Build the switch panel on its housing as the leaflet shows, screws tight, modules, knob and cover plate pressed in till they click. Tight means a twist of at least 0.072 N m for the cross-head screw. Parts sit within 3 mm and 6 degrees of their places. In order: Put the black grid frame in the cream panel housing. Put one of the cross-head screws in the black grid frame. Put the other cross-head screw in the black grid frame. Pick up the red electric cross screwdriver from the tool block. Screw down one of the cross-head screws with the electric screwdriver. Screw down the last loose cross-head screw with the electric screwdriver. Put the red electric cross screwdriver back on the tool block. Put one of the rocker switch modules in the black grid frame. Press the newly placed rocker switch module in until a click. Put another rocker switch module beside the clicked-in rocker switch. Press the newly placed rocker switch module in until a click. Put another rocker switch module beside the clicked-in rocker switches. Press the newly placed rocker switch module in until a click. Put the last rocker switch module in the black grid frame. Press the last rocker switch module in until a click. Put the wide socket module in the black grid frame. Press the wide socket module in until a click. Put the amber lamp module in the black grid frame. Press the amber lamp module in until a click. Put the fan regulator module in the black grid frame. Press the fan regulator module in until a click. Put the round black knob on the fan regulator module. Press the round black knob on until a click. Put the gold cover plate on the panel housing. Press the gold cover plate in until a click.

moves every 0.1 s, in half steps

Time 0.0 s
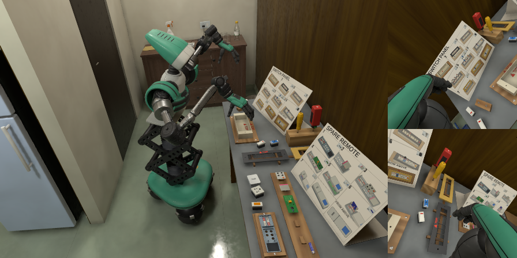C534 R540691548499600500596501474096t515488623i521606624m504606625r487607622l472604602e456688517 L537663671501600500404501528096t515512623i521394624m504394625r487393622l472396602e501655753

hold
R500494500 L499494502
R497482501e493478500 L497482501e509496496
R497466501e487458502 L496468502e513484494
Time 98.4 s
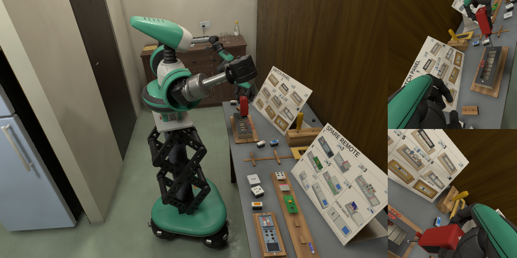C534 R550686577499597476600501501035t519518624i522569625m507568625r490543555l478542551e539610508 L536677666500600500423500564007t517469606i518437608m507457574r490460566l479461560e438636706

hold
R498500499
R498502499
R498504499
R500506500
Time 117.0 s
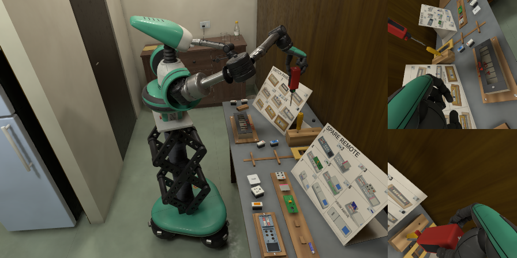C534 R615647565500597475598505519035t522518624i523569625m507567625r490543555l478542551e537607506 L555686646517597516451494587007t517469606i518437608m507457574r490460566l479461560e465632703

R619510482501506498500 L460484541485444505500
R613532485498506499500 L459482540485444505500
R593562487498506499500 L459482540487446506500
R561592493 L459482543487446506500
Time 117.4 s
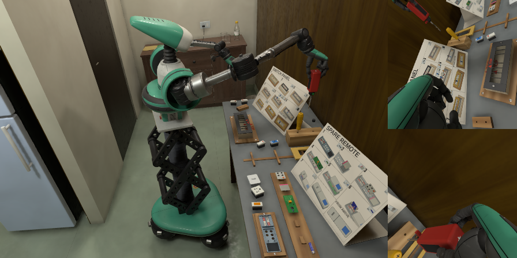C534 R637653562497597475599507515035t522518624i523569625m507567625r490543555l478542551e543615524 L547683655508599510422500562007t517469606i518437608m507457574r490460566l479461560e450634706

R534610495 L459484540487446506500
R513616498 L460484539487446506500
R503606499 L462484535489452507500
R501586503 L469486530490460505500
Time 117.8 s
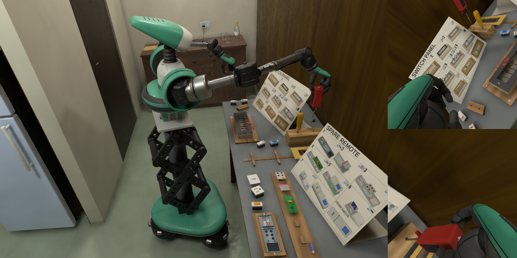C534 R641676561498597474599506514035t522518624i523569625m507567625r490543555l478542551e546625524 L539680663502600503404501529007t517469606i518437608m507457574r490460566l479461560e438636706

R501560503 L477490521493472503500
R499528502 L488496511496486502500
hold
hold
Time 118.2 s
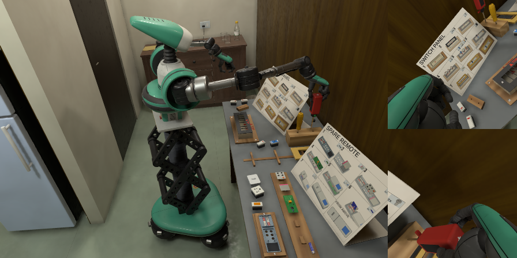C534 R641684561498597474599506514035t522518624i523569625m507567625r490543555l478542551e546628524 L536679666500600499401500517007t517469606i518437608m507457574r490460566l479461560e434637706

hold
R500498500
L500498500
R506492494498500499500
R514486485498498499500
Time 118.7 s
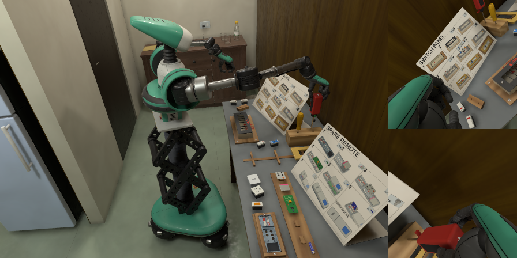C534 R642684561498597474599505514035t522518624i523569625m507567625r490543555l478542551e546628524 L536679666500600499401500517007t517469606i518437608m507457574r490460566l479461560e434637706

R514486485498498499500
hold
hold
hold
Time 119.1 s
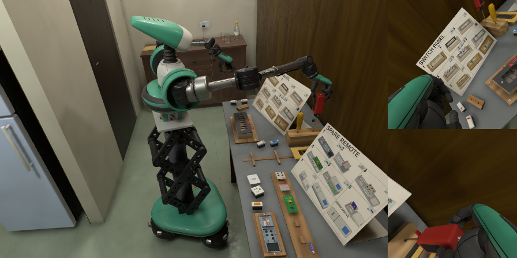C534 R644682559499596473599505515035t522518624i523569625m507567625r490543555l478542551e546628525 L536679665500600499401500517007t517469606i518437608m507457574r490460566l479461560e434637706

hold
hold
R500494500
R499492502
R499492502
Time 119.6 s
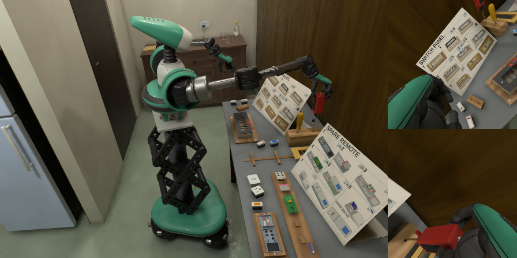C534 R644682559499596473599505515035t522518624i523569625m507567625r490543555l478542551e546628525 L536679666500600499401500517007t517469606i518437608m507457574r490460566l479461560e434637706

hold
hold
hold
R498500499
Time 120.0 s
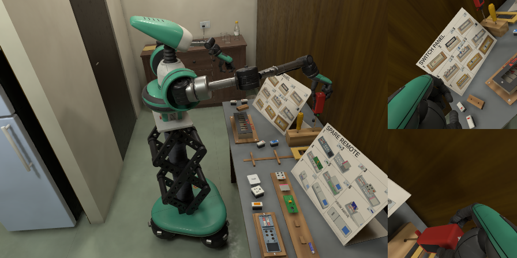C534 R644682559499596473599505515035t522518624i523569625m507567625r490543555l478542551e546628525 L536679666500600499401500517007t517469606i518437608m507457574r490460566l479461560e434637706

R497502501t501536488i498481494
R498506499
R498510499
R498512499
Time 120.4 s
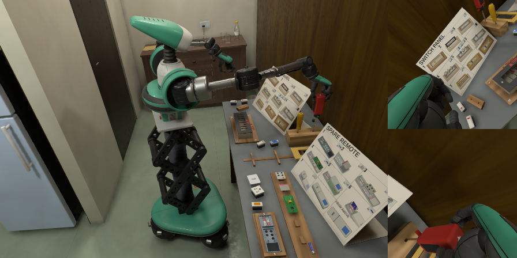C534 R644684559499596473599505515035t523518624i523569625m507567625r490543555l478542551e546629525 L536679666500600499401500517007t517469606i518437608m507457574r490460566l479461560e434637706

R497514501
R499512502
R500512500
R500506500
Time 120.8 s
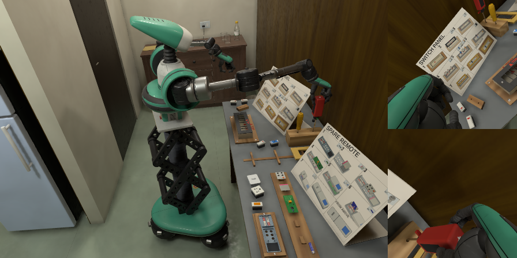C534 R644687559499596473599505515035t523518624i523569625m507567625r490543555l478542551e547630525 L536679666500600499401500517007t517469606i518437608m507457574r490460566l479461560e434637706

hold
hold
R498512499
R498530499
R500544500
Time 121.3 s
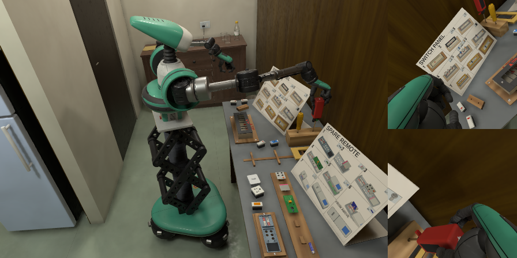C534 R644690559499596473599505515035t523518624i523569625m507567625r490543555l478542551e547632525 L536679666500600499401500517007t517469606i518437608m507457574r490460566l479461560e434637706

R500546500500500500500
R499542502
R500534500t500528493i498486496m499489496
R500518500t500510499i499495499m500496499
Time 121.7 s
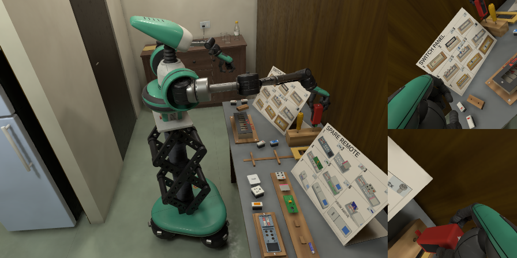C534 R644700559499596473599506515035t523518624i523569625m506567625r490543555l478542551e547636526 L536679666500600499401500517007t517469606i518437608m507457574r490460566l479461560e434637706

Rt500499500i500501500m500501500
Rt500499500i501501500m500501500
Rt500499500i501502500m500502500
Rt500499500i500502500m500502500
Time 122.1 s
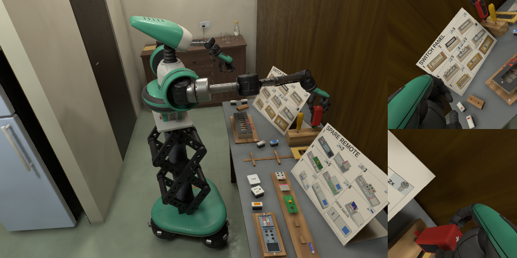C534 R644700559499596473599505515040t523515625i523572626m506569626r490543555l478542551e547636526 L536679666500600499401500517007t517469606i518437608m507457574r490460566l479461560e434637706

Rt498496500i500505500m500507500r500499501l500499501
Rt495493500i500510500m500512500r500499502
Rt494490500i500514500m500515500r500499505l500499504
Rt495494500i500510500r500499504
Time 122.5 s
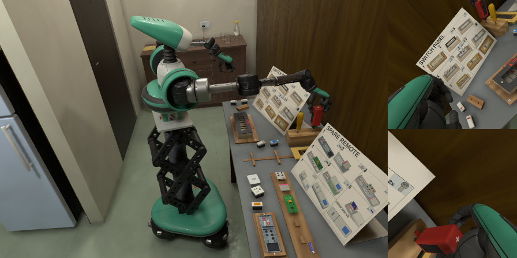C534 R644700559499596473599505515058t519508625i523582626m506582626r490542558l478541552e547636526 L536679666500600499401500517007t517469606i518437608m507457574r490460566l479461560e434637706

Rt497498500r500499506l501499506
Rt498500500r500499505
Rr500499505l501499504
Rr500500502
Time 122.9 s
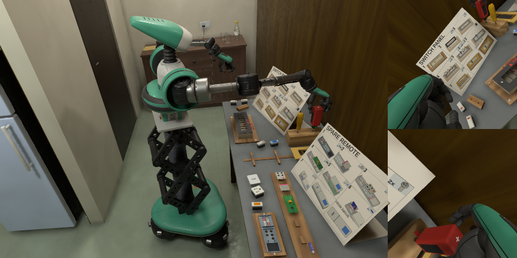C534 R644700559499596473599505515066t516506625i523587626m506587626r490540565l479539559e547636526 L536679666500600499401500517007t517469606i518437608m507457574r490460566l479461560e434637706

Rr500500501
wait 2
Lt500501501i499498502
Lt501508509i498490510
Lt501520517i497475517
Lt499533515i498466512
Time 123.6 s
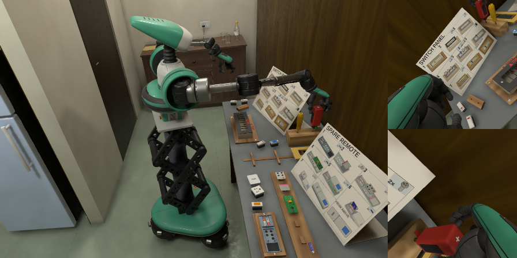C534 R644700559499596473599505515066t516506625i523587626m506587626r490540566l479539559e547636526 L536679666500600499401500517023t518478617i515424621m507457574r490460566l479461560e434637706

Lt498532507i500474504
Lt498521500i501484498
Lt498510498
hold
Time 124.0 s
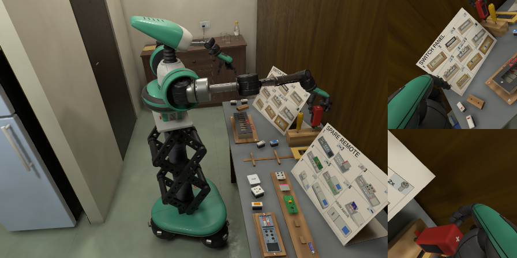C534 R644700559499596473599505515066t516506625i523587626m506587626r490540566l479539559e547636526 L536679666500600499401500517070t516510624i516395624m507457574r490460566l479461560e434637706

hold
R500490500 L505524508t500491501i500512502
R500480500 L509550515501502498500t500485501i499517502
R500466500 L514576523501504498500t500485501i499517501
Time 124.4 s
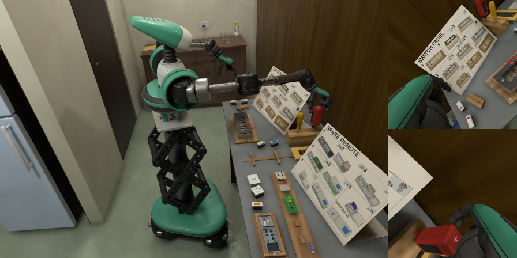C534 R644698559499596473599505515066t516506625i523587626m506587626r490540566l479539559e547636526 L537684667500600499402500517057t515503624i515406625m507457574r490460566l479461560e434637706

R499456502 L518590528501504498500t500487500i500511500
R499446502 L522600533500504500500t500493500i500505500
R496444500 L522604533498504499500t500495500i500503500
R475458494502494501500 L522604533499506497500t500487499i501512499m500500499r500500498l500500498
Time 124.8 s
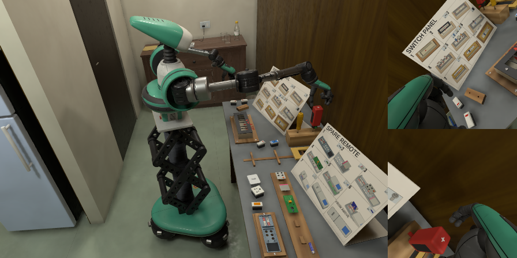C534 R644688559499596473599505515066t516506625i523587626m506587626r490540566l479539559e547631525 L541703673500600499402500520040t515491624i515416625m507456574r490460566l479461560e438639706

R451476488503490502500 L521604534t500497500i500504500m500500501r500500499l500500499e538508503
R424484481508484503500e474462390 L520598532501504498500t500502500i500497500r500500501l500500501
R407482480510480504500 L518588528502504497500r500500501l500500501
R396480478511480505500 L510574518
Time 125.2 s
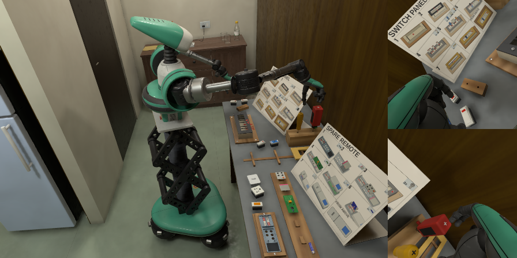C534 R630684556501597477597505526066t516506625i523587626m506587626r490540566l479539560e542624505 L546724679501600499403501524036t515489624i515418625m507457575r490460566l479461560e447642706

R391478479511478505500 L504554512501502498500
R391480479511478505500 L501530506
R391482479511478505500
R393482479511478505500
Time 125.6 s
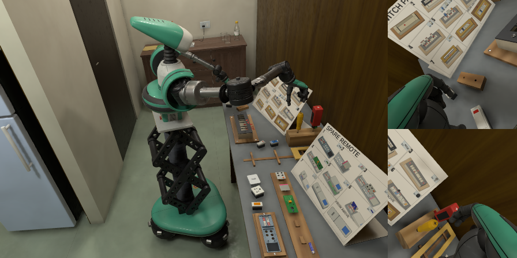C534 R608680552502599485591504540066t516506625i523587626m506587626r490540566l479539560e531623483 L547732681501600499403502525038t515489624i515417625m507457575r490460566l479461560e450643706

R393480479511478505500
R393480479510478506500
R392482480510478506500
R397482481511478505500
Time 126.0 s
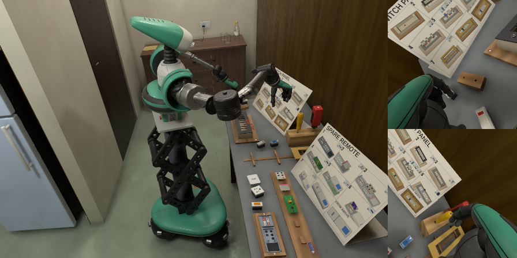C534 R587675548502600493584502554066t516506625i523587626m506587626r490540566l479539560e517629468 L547731681502600499403502525038t515489624i515417625m507457575r490460566l479461560e450643706

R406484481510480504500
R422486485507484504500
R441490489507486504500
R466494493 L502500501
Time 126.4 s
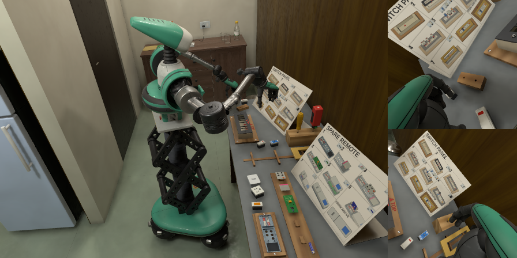C534 R570672545501600499577499564066t516506625i523587626m506587626r490540566l479539560e504635460 L546731681502600499403502525038t515489624i515417625m507457575r490460566l479461560e450643706

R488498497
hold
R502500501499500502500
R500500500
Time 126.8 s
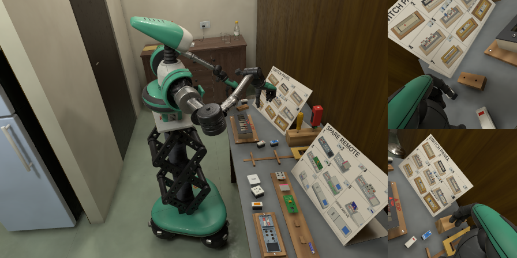C534 R569672545500600500576500565066t516506625i523587626m506587626r490540566l479539560e503635459 L547731681502600499403502525038t515489624i515417625m507457575r490460566l479461560e450643706

L497498498
L485490491500504500500
L474482481500506500500
L460480473500510500500
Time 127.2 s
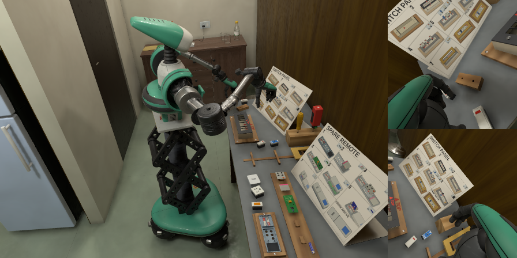C534 R569672545500600500576500565066t516506625i523587626m506587626r490540566l479539560e503635459 L544730679502600499404502527038t515489624i515417625m507457575r490460566l479461560e447643706

L453486469500512500500
L462502474500510500500
L477516484500506500500
L491516492
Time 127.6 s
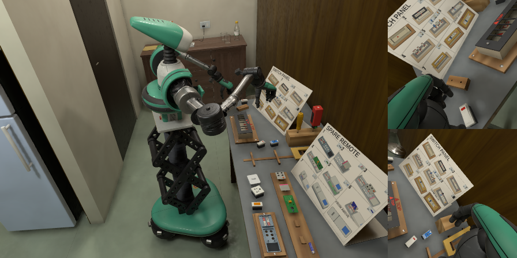C534 R568672545500600500576500565066t516506625i523587626m506587626r490540566l479539560e503635459 L537729674502600500406502533038t515489624i515417625m507457575r490460566l479461560e441643706

L497508498
hold
hold
L499518502
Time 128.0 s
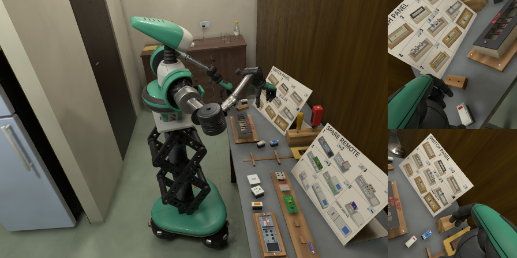C534 R569672545500600500576500565066t516506625i523587626m506587626r490540566l479539560e503635459 L536731674502600500406502533038t515489624i515417625m507457575r490460566l479461560e441643706

L498538503e523500500
L497550501499502502500e529504499
L501544503
L498530499
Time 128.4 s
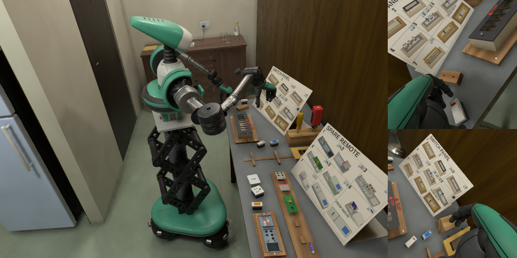C534 R569672545500600500576500565066t516506625i523587626m506587626r490540566l479539560e503635459 L536739674501600499406501534038t515489624i515417625m507457575r490460566l479461560e446644706

hold
hold
L499498502t500496500i500503500
Lt500494500i500506500
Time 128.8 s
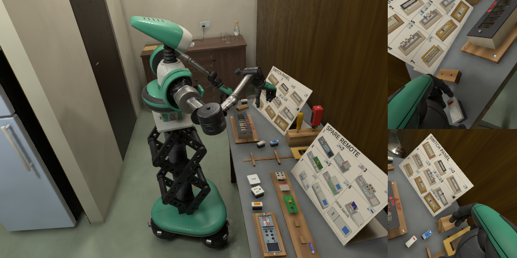C534 R569672545500600500576500565066t516506625i523587626m506587626r490540566l479539560e503635459 L536741674501600499406502534036t515489624i515418625m507457575r490460566l479461560e447645706

hold
L500500500t500496500i500505500
Lt500497500i500505500
Lt500497500
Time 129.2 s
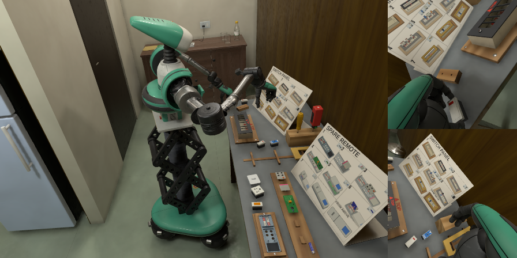C534 R569672545500600500576500565066t516506625i523587626m506587626r490540566l479539560e503635459 L536741674501600499406502534027t515483624i515425625m507457575r490460566l479461560e447645706

Lt500501500i500500501
Lt501490499i501510499m500500498r500500499l500500499
Lt501479496i502521495m500500497r500500497l501500497
Lt502471492i503527491m500500497
Lm500500497r500500497l501499497
Lt502470491i504528491m500500497r500500497
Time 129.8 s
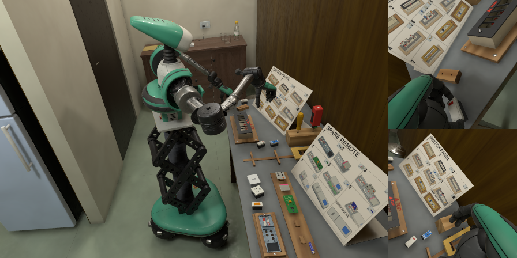C534 R569672545500600500576500565066t516506625i523587626m506587626r490540566l479539560e503635459 L536741674501600499406502534024t515481624i514427625m507456571r490460563l479461556e447645706

Lt502471492m500500497r500500497l500500498
Lm500500497r500500497l500500498
hold
L500498500m500500497r500499497l500499498
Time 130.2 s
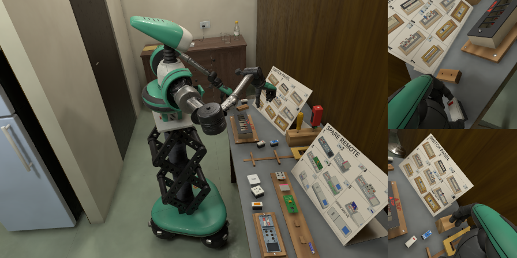C534 R569672545500600500576500565066t516506625i523587626m506587626r490540566l479539560e503635459 L536741674501600499406502534024t515481624i514427625m507456567r490460559l479460554e447645706

L500494500
L500488500m500500497l500499498
L500480500m500499498r500499499
L500470500
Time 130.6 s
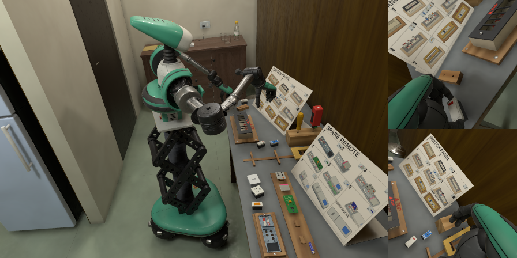C534 R569672545500600500576500565066t516506625i523587626m506587626r490540566l479539560e503635459 L536738674501600499406502534024t515481624i514427625m507456564r490459557l478459551e446644706

L501454498
L503442492500498500500m500499499r499499499l500499499
L511440467500494500500
L519448439500488500500
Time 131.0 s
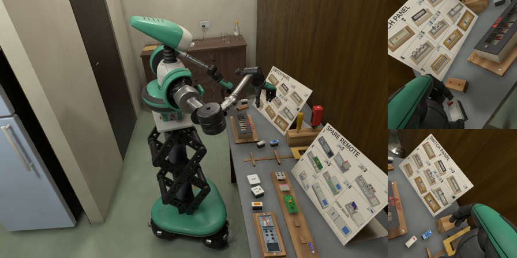C534 R569672545500600500576500565066t516506625i523587626m506587626r490540566l479539560e503635459 L537727670502600499405502531025t515481624i514427625m507455563r490458556l478458551e442642706

L528464414500484500500
L532478400500482500500
L534486396500480500500e584502493
L532486395500480500500e594506485
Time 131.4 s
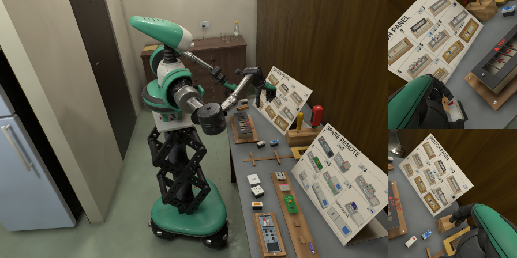C534 R569672545500600500576500565066t516506625i523587626m506587626r490540566l479539560e503635459 L543722650501600499402501519025t515481624i514427625m507455563r490458556l478458551e454643706

L532486395500480500500e599512477
L531488392498480499500t501471491r500499500e603516467
L532488400500482500500
L528490409500484500500
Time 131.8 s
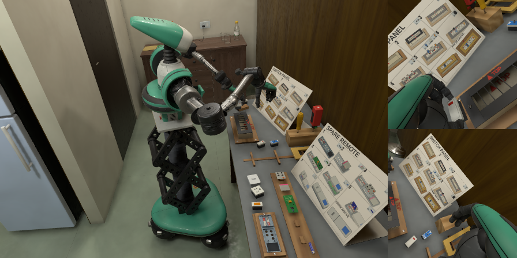C534 R569672545500600500576500565066t516506625i523587626m506587626r490540566l479539560e503635459 L550720629501600499400501506025t514481624i514427625m507455563r490457556l478458551e474646699

L521506433500488500500
L511520460500492500500
L503516483
L500506496
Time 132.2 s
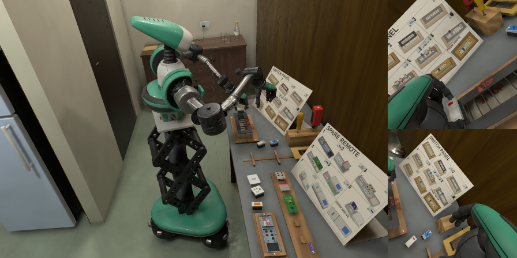C534 R569672545500600500576500565066t516506625i523587626m506587626r490540566l479539560e503635459 L552722621501600499400501501025t514481624i514427625m507455563r490457556l478458551e484649693

L500500500
hold
hold
L500506500499498502500
L498512499497496505500
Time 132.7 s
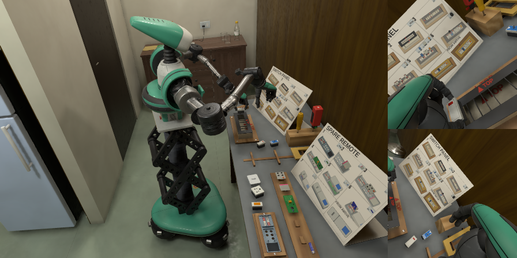C534 R569672545500600500576500565066t516506625i523587626m506587626r490540566l479539560e503635459 L552723621501600499400501500025t514481624i514427625m507455563r490457556l478458551e484650693

L499518497
L499518497
L500520500
L499518502
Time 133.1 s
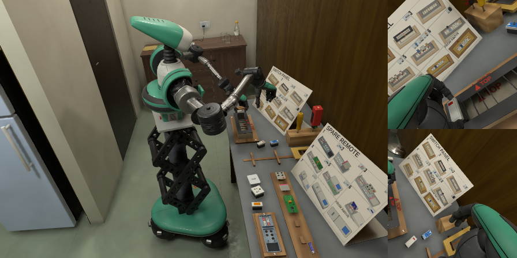C534 R569672545500600500576500565066t516506625i523587626m506587626r490540566l479539560e503635459 L552727620499600498400499499025t514481624i514427625m507455563r490457556l478458551e485652692

L497518501
L498516499
L500514500
L500514500e505500496
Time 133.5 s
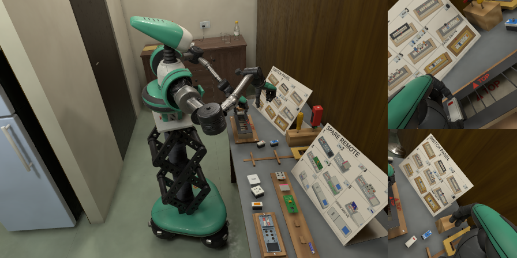C534 R569672545500600500576500565066t516506625i523587626m506587626r490540566l479539560e503635459 L551729620499600498400499499025t514481624i514427625m507455563r490457556l478458551e485653692

hold
hold
hold
hold
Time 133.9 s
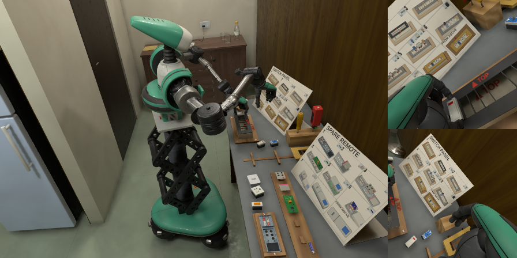C534 R569672545500600500576500565066t516506625i523587626m506587626r490540566l479539560e503635459 L551731620499600498400499499025t514481624i514427625m507455563r490457556l478458551e486653692

L499504502
L499508502t501478495i504522494
Lt500492499i501508499
Lt500501500i500499500
